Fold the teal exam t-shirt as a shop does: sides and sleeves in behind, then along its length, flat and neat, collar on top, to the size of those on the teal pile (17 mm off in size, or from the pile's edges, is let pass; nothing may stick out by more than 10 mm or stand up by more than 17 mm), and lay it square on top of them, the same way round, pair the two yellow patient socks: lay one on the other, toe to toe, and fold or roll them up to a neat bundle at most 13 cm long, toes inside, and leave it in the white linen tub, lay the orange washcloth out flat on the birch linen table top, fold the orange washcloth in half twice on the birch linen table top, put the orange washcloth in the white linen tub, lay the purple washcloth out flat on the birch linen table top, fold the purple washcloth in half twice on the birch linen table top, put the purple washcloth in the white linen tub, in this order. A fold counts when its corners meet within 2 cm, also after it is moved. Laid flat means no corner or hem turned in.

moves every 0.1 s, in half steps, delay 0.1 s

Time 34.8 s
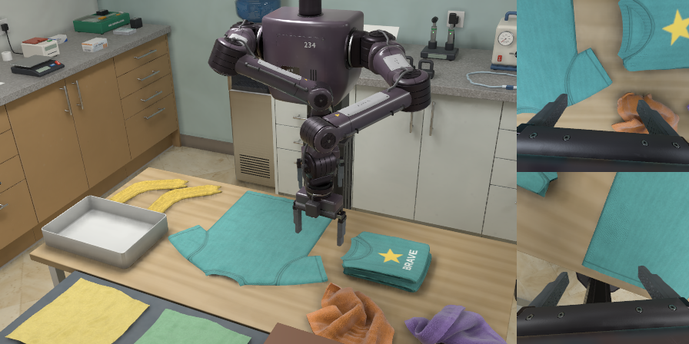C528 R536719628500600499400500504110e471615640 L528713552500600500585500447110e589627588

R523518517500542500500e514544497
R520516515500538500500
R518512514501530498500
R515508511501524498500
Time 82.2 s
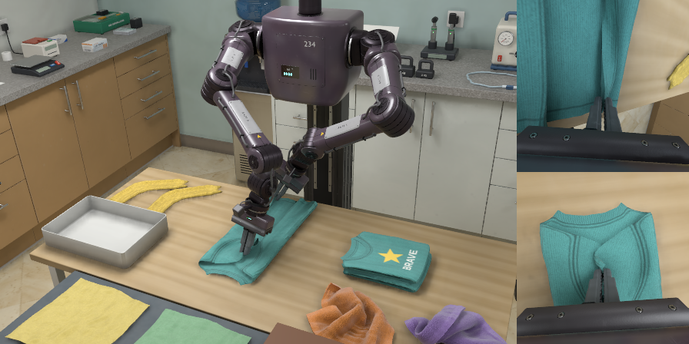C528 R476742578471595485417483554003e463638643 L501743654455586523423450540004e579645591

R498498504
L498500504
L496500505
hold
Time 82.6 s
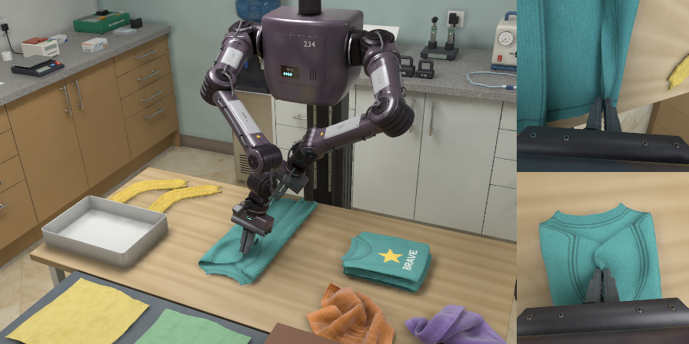C528 R476742578471595485417483554003e463638643 L501743654455586523423450540004e579645591

hold
L499500502
hold
R501498503500500500529 L499500502500500500522
hold
R498498504 L499498502
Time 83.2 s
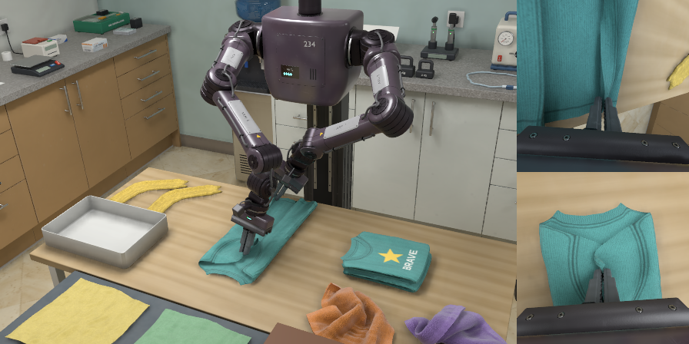C528 R476742578471595485417483554003e463638643 L501743654455586523423450540004e578645591

hold
R498496504 L501496503499500497500
R501496503502500501500
R499496502 L501498503499500497500
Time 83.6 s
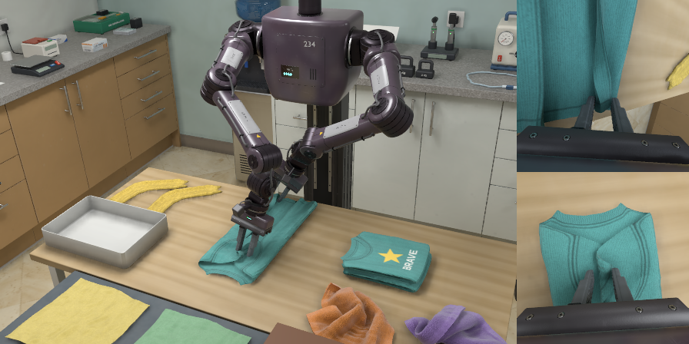C528 R476742578471595485417483554032e463638643 L501742654456587523423450540026e578645591

R501496503501500498500 L501498503497500497500
R501496503500500496500 L501498503496500494500
R506496501499498493500 L504498502496500489500
R511494500498496490500 L507498499493500486500
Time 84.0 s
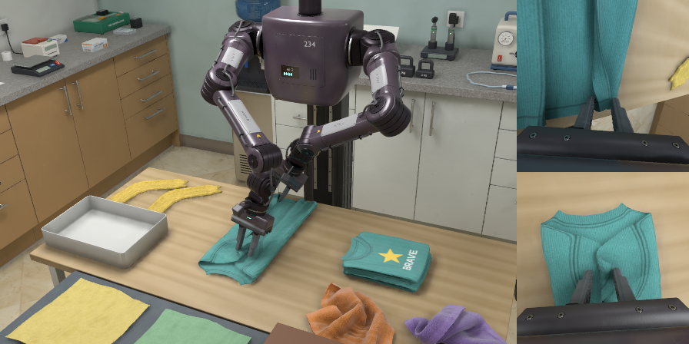C528 R476741578472595486417483554032e463638643 L501742654458588522422452541026e576644591

R514494497498496490500 L507498499491500485500
R517494496498498490500 L510498498491500485500
R521496496499498488500 L511498496492500483500
R519496495499496488500 L512498497492500483500
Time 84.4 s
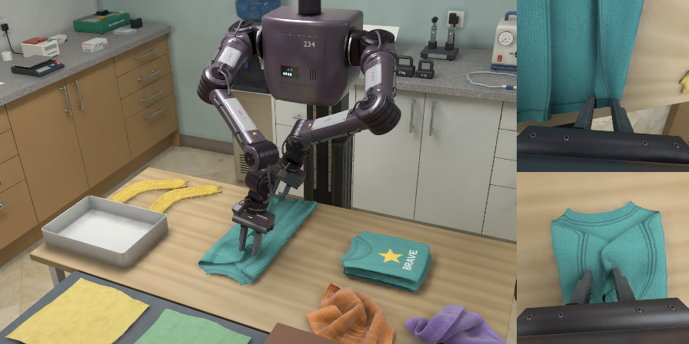C528 R479740577480597484415491552032e461637643 L503742653468593516417464543026e570643591

R519496495499496488500 L512498497491500485500
R519496495498496490500 L511498496491500485500
R519498497498496490500 L510500498492500483500
R517500496499496488500 L510502498492500483500
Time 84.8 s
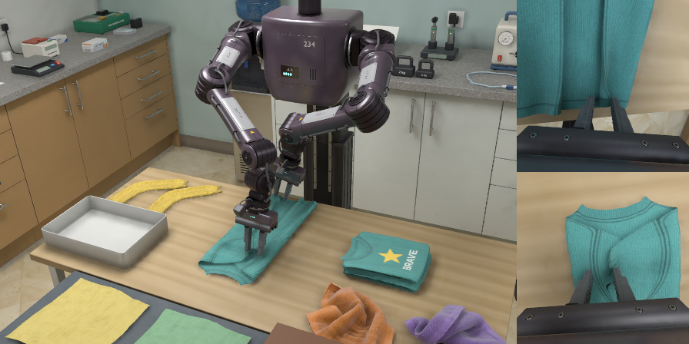C528 R484740575488598482413498549032e459637644 L505742652479597511414477545026e562641593

R517502496499496487500 L512502499491500485500
R517502496499496487500 L512504497491500485500
R516504498499496488500 L511504496492500483500
R516506498497496488500 L510506498492500483500
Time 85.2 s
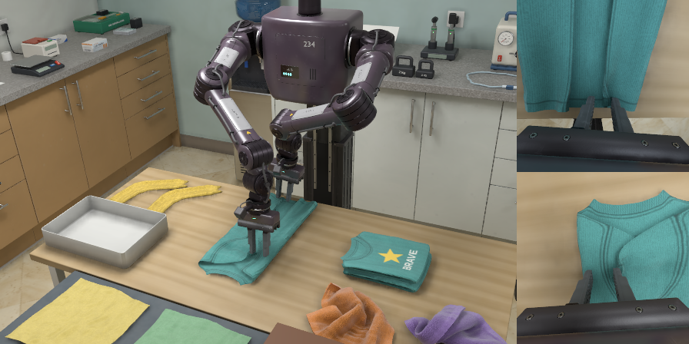C528 R488741573498598482412507547032e457638645 L508742651491599504412490546026e555641595

R516506498497496486500 L512506499492500483500
R514506497499496488500 L512506499491500485500
R508504497499498493500 L507504499495500491500
R504500502
